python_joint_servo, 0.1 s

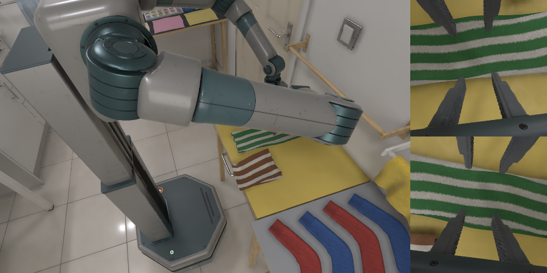R joints 69 16 -112 77 79 -48 -23, 592 -14 822, 0 22 -98, 100 -1 0, 48. L joints 74 19 -121 80 83 -45 -25, 592 85 823, 0 -14 -99, -100 1 0, 47. Torso joints 906. Base. Camera 132 -585 1641, 12 63 -77, 95 -30 -9
right.servo_j([1.196, 0.275, -1.954, 1.339, 1.379, -0.832, -0.400])
right.gripper.move(0.048)
left.servo_j([1.297, 0.336, -2.119, 1.395, 1.453, -0.778, -0.430])
left.gripper.move(0.047)
torso.move(0.906)
base.move(0.000, 0.000, 0.000)

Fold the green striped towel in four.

right.servo_j([1.151, 0.251, -1.963, 1.267, 1.392, -0.782, -0.446])
left.servo_j([1.264, 0.253, -2.159, 1.306, 1.412, -0.827, -0.380])
